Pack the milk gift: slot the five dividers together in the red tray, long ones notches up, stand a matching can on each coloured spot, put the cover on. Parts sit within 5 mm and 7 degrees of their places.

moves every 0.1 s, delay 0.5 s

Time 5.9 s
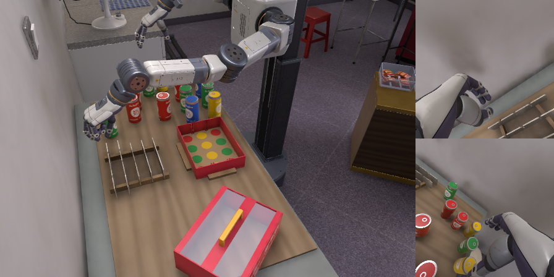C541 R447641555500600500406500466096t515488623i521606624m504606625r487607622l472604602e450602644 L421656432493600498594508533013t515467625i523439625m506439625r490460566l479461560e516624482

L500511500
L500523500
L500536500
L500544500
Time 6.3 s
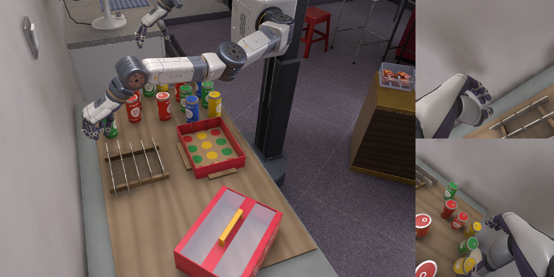C541 R447641555500600500406500466096t515488623i521606624m504606625r487607622l472604602e450602644 L420655432493600497594508533013t515467625i523439625m506439625r490460566l479461560e516624481

L500548500
L500546500
L500539500
L500529500
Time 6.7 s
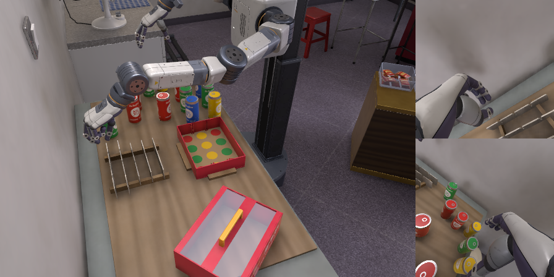C541 R447641555500600500406500466096t515488623i521606624m504606625r487607622l472604602e450602644 L420663432493600497594508533013t515467625i523439625m506439625r490460566l479461560e517628480

L500515500
hold
hold
hold
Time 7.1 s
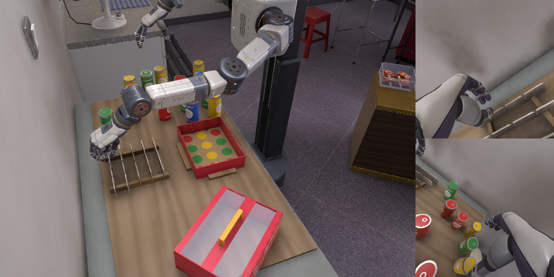C541 R447641555500600500406500466096t515488623i521606624m504606625r487607622l472604602e450602644 L420682432493600497594508533013t515467625i523439625m506439625r490460566l479461560e518638481

L500500500
L500505500
L499512500
L499518500
L499520501
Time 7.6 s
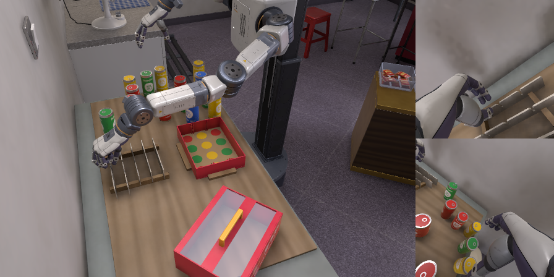C541 R447641555500600500406500466096t515488623i521606624m504606625r487607622l472604602e450602644 L420686432493600497594508533013t515467625i523439625m506439625r490460566l479461560e518639481

L500516500
L500508500
hold
hold
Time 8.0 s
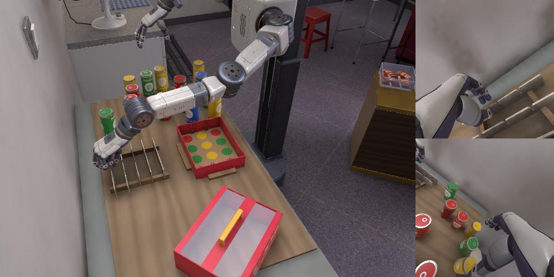C541 R447641555500600500406500466096t515488623i521606624m504606625r487607622l472604602e450602644 L420690432493600497594508533013t515467625i523439625m506439625r490460566l479461560e517641482

hold
R498499506 Lt500494500i500504500m500505500
R497498513
R495497522 L500500500i500504500m500505500
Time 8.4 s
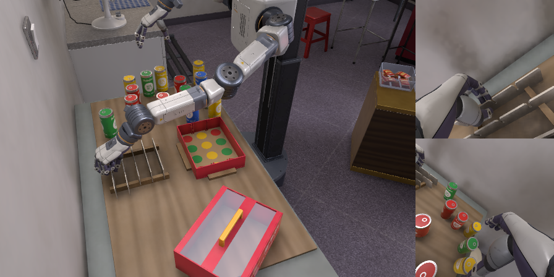C541 R447641555500600500406500466096t515488623i521606624m504606625r487607622l472604602e450602644 L420694432493600497594508533013t515467625i523439625m506439625r490460566l479461560e516643484

R494496528 Lt500495500i500504500m500505500
R493496531 Lt500495500i500504500m500505500
R493495532 Li500505500m500505500
R493495532 Lt500497499i500502500m500501499
R492495533 L500499500t501489496i499503498m499504497r500500499l500500499
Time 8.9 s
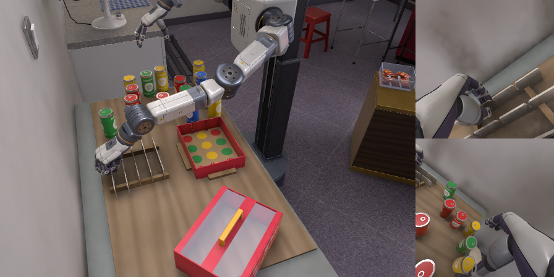C541 R446641558500600500406500466096t515488623i521606624m504606625r487607622l472604602e450602649 L420694432493600497594508533005t515463625i523443625m507443625r490460566l479461560e516643484

R492496533 L500487500t502482493i498506497m499507496r500500497l501500497
R492496532 L501474500t502478491i498508496m499510495
R494496531 L510465503i498509496r500500497e524489479
R494496529 L520466507r500500497l501499497
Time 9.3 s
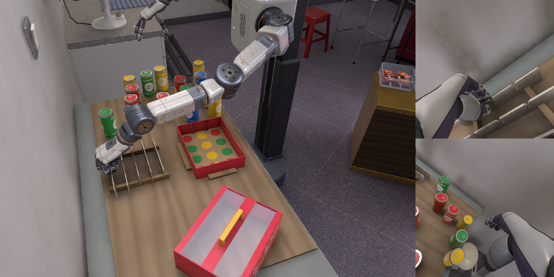C541 R444639571500600500406500466096t515488623i521606624m504606625r487607622l472604602e450603662 L420694432493600497594508533000t515461626i524446626m507446626r490460566l479461560e516643484

R494495528 L533472511500501500500
R494495530 L542478515499501500500r500500497
R493496532 L549486517r500499497l500500498
R493496533 L552490519500500499500
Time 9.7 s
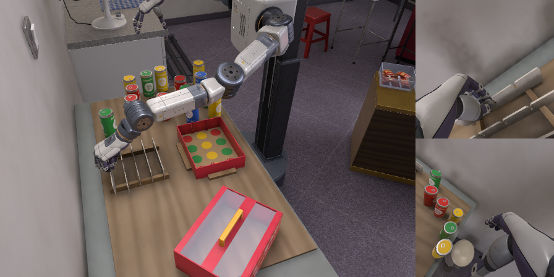C541 R440637584500600500406500466096t515488623i521606624m504606625r487607622l472604602e452604676 L420687433492600497594508533000t515459624i523446625m507446625r490460563l479461557e520640480

R492495533 L553494519500500499500r500499497l500500498e558491485
R492495533 L553497519500500499500
R492495533 L553500519500500499500
R493496532 L553500519r500499499l500499499
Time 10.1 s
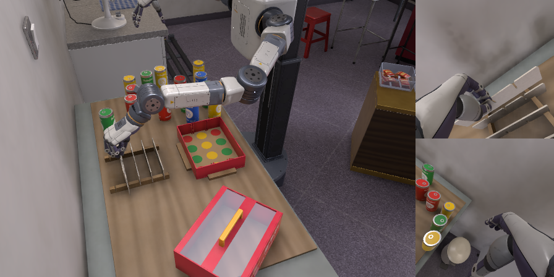C541 R438635597500600500406500466096t515488623i521606624m504606625r487607622l472604602e456607688 L434676437492600495594509533000t515459624i523446625m507446625r490460560l479460554e543639468

R493496532 L552500519500500499500
R493496533 L552501519
R492495532 L552502518499501499500r499499499l500499499
R493496530 L552502518
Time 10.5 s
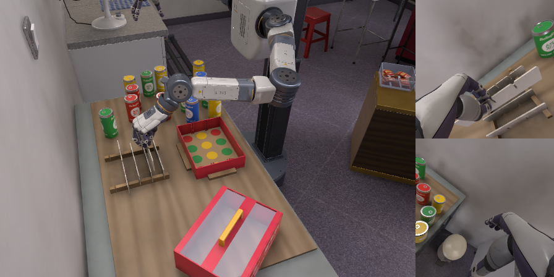C541 R435633610500600500406500466096t515488623i521606624m504606625r487607622l472604602e462610700 L456674445493600494594509533000t515459624i523446625m507446625r490459557l479460552e567635463

R494497526 L547504516
R496498520 L537507513500500499500
R497498511 L522506508
L509503503
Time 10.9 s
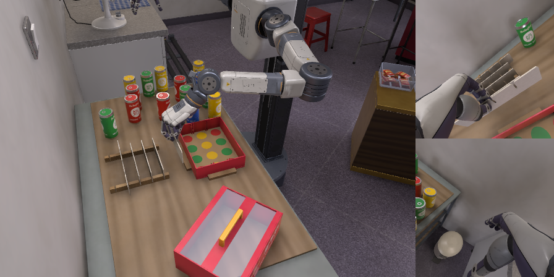C541 R432632624500600500406500466096t515488623i521606624m504606625r487607622l472604602e469613710 L477674453494600493594508533000t515459624i523446625m507446625r490458556l478459551e589629465

R499500500 L502501500
hold
L500500500
L500502500
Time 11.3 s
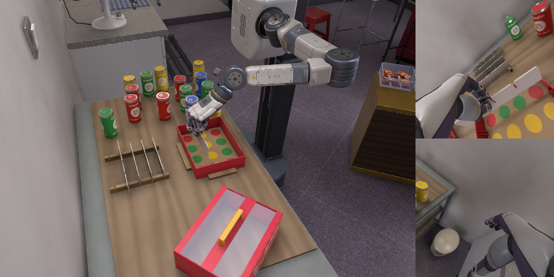C541 R430630634500600500406500466096t515488623i521606624m504606625r487607622l472604602e474615716 L495676459494599491594508532000t515459624i523446625m507446625r490457556l478458551e603621470

L500512501499500501500
L500519501499501501500
L500515502
L500507502501500501500
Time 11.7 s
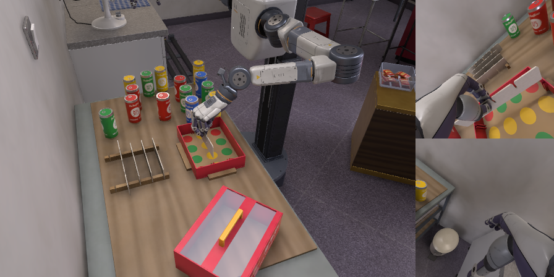C541 R430630634500600500406500466096t515488623i521606624m504606625r487607622l472604602e474615716 L496676459495600492594508532000t515459624i523446625m507446625r490457556l478458551e604620470

L500505500503500502500
L501506498505500502500
L501506497
L500506498
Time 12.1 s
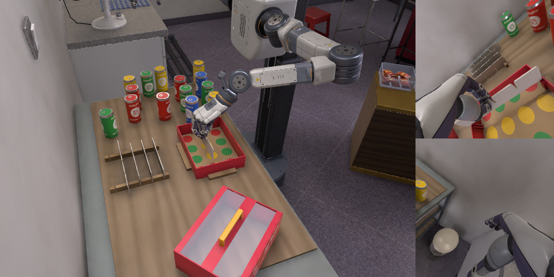C541 R430630634500600500406500466096t515488623i521606624m504606625r487607622l472604602e474615716 L496681459494599491595509531000t515459624i523446625m507446625r490457556l478458551e604621470

L500510499
L500515500
L500520500
L500521500
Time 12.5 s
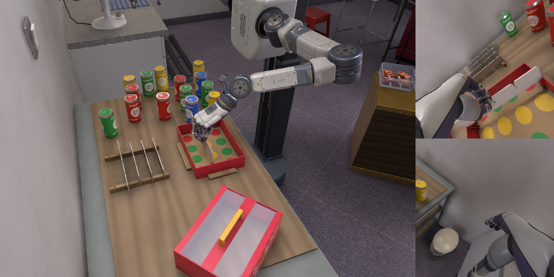C541 R430630634500600500406500466096t515488623i521606624m504606625r487607622l472604602e474615716 L496684459492600496594509532000t515459624i523446625m507446625r490457556l478458551e604620470

L501517500
L500510500
L500504500
hold
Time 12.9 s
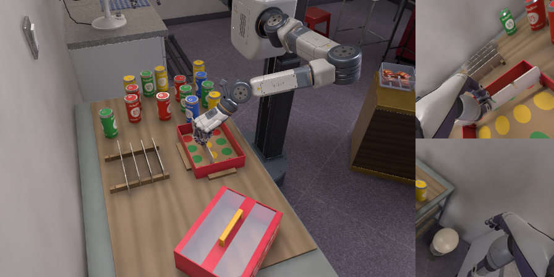C541 R430630634500600500406500466096t515488623i521606624m504606625r487607622l472604602e474615716 L496688459492600496594509532000t515459624i523446625m507446625r490457556l478458551e603621470

hold
Lt502481492i499508497
Lt501491497i499504499m499505498
Lt500501500i500499500m500499500
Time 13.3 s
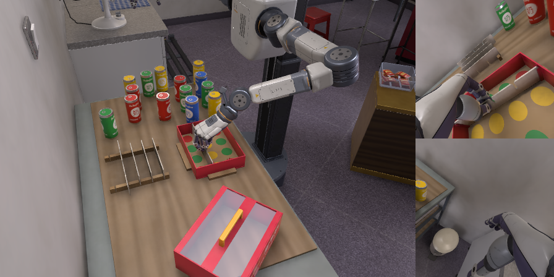C541 R430630634500600500406500466096t515488623i521606624m504606625r487607622l472604602e474615716 L496694459491600496594509532000t515459624i523446625m507446625r490457556l478458551e602622469

Lt500503500i500498500m500498500
Lt500504500i500496500m500496500
Lt500508500i500493500m500493500r500501502l500501502
Lm500495500r500501503l500501503
Lt500504500i500498500r500502507l501503504
Ll501501505
